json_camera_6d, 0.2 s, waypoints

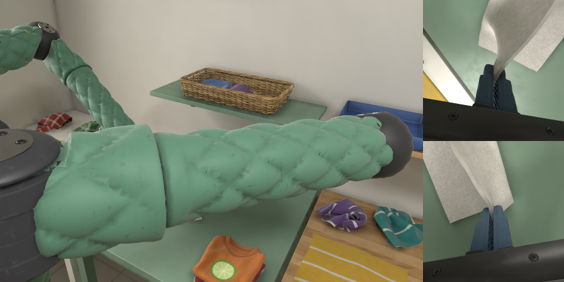R -50 168 1106, -23 64 73, -3 -76 65, 3. L -266 179 1085, -29 63 72, 16 78 -61, 3. Base. Camera 1558, 3 -89 -46
{"right": {"position": [-0.050, 0.168, 1.106], "rotation": [-0.973, -0.125, -0.193, -0.032, -0.758, 0.652], "gripper": 0.003}, "left": {"position": [-0.266, 0.179, 1.085], "rotation": [0.944, 0.066, 0.324, 0.156, 0.775, -0.612], "gripper": 0.003}, "base": [0.000, 0.000, 0.000]}

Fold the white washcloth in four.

{"right": {"position": [-0.047, 0.185, 1.100], "rotation": [-0.973, -0.122, -0.198, -0.022, -0.800, 0.600], "gripper": 0.000}, "left": {"position": [-0.263, 0.194, 1.079], "rotation": [0.944, 0.060, 0.324, 0.141, 0.815, -0.561], "gripper": 0.000}, "base": [0.000, 0.000, 0.000]}
